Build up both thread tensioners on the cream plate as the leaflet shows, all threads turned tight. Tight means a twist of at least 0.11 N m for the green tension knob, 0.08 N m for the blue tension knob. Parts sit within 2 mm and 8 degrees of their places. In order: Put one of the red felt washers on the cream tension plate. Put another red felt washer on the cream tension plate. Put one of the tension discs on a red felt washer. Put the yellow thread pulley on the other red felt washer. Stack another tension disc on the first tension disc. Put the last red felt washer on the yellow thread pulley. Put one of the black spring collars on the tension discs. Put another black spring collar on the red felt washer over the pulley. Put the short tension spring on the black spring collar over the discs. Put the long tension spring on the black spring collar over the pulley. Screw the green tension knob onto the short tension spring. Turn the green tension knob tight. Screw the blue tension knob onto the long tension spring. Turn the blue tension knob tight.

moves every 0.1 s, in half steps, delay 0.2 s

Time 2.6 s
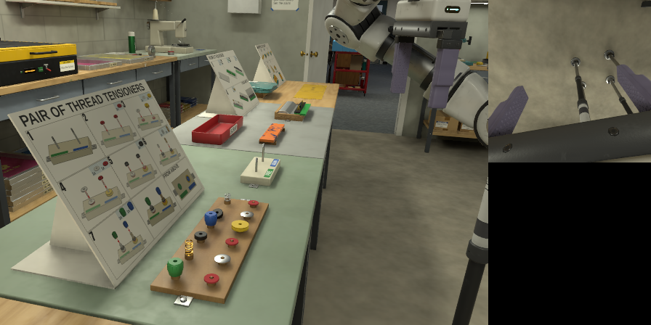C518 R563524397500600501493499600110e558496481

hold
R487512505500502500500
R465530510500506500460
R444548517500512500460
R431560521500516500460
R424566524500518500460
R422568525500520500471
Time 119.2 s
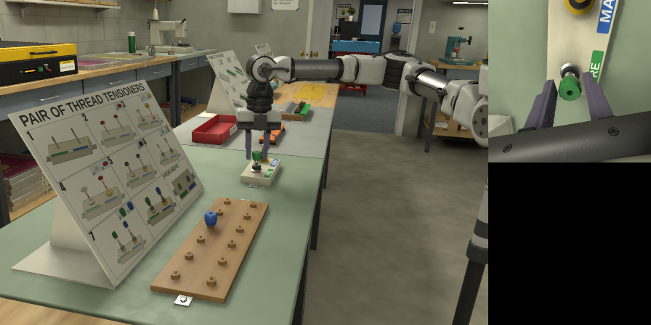C518 R513586512500600501598500521033e602527524

R500500500502420499500
R500500500500456500500
R500500500500480500500
hold
hold
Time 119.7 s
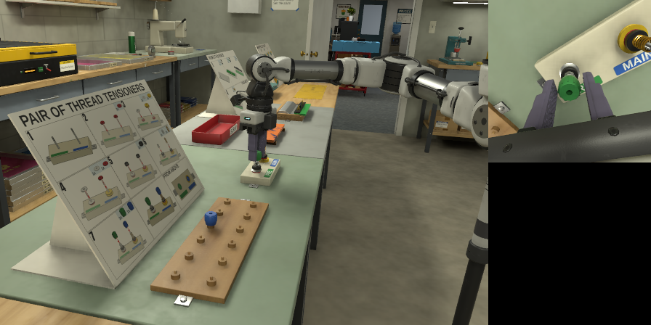C518 R513586512500600501550499587029e602529524

hold
hold
R500500500500548500500
R500500500498596501500
R500500500498612501500
R500500500498612501500
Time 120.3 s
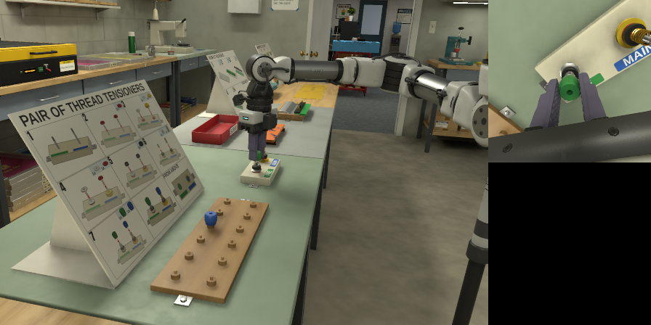C518 R513586512500600501575499566024e602528524

R500500500498612501500
R500500500498612501500
R500500500498614501500e500498500
R500500500498614501500
R498500501499612503500
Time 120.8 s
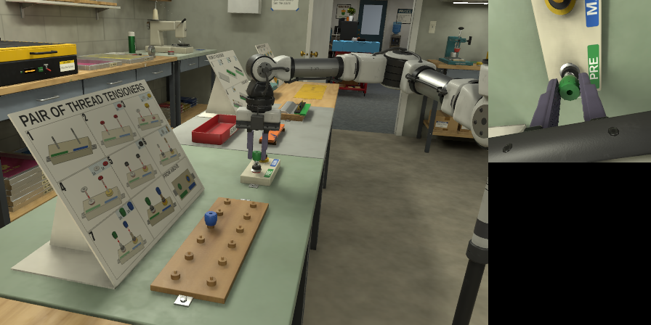C518 R513586512500600501594500467024e602525524

R498500501498612501500
R498500501498614501500
R498500501500614500500
R498500501500612500500
R498500501498612501500
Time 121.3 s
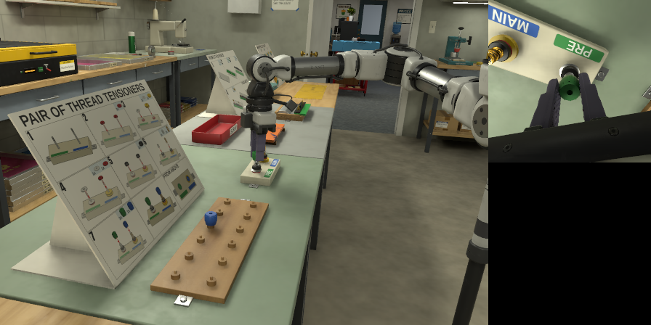C518 R513586512500600500527500404024e602523523

R498500501498612501500
R498500501500614500500e499492498
R498500501500614500500
R498500501498612501500
R498500501498612501500
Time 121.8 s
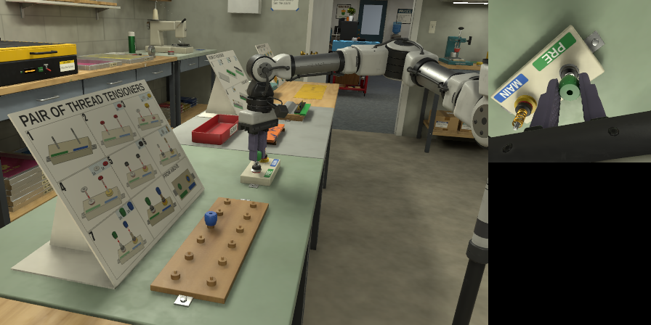C518 R513586511500600501429501430024e602519522

R499500503498614501500
R499500503498614501500
R499500503500612500500
R499500503500612500500
R499500503500608500510
